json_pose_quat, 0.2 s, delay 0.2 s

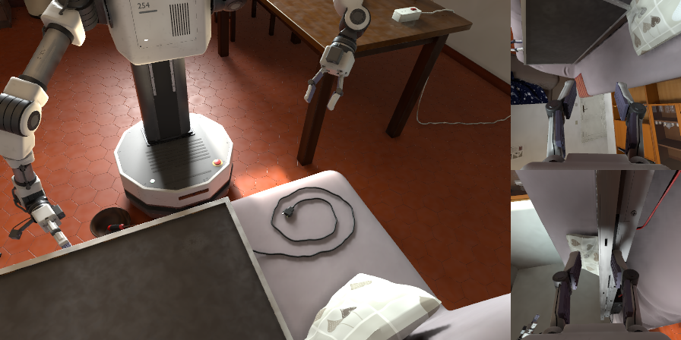R 545 -471 504, 93 33 -15, -16 0 -99, 40. L 664 253 926, 44 -60 -66, 85 51 10, 53. Camera 1263 -254 1465, -59 33 -73, 43 90 7
{"right": {"position": [0.545, -0.471, 0.504], "rotation": [0.540, -0.608, 0.455, -0.363], "gripper": 0.040}, "left": {"position": [0.664, 0.253, 0.926], "rotation": [0.376, 0.467, 0.784, -0.162], "gripper": 0.053}}

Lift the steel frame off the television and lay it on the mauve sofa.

{"right": {"position": [0.546, -0.471, 0.510], "rotation": [0.542, -0.606, 0.454, -0.364]}}
